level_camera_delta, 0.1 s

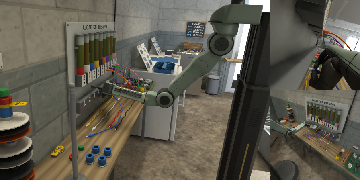R -189 519 1460, -27 79 54, 23 -50 84, 3, tips 22 39 129, 24 68 132, 8 54 76, -14 51 67. Camera 1400, 2 31 95, 100 -5 0

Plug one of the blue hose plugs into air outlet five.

R515503497501505502505t500496500i500504500m500500500r500500500
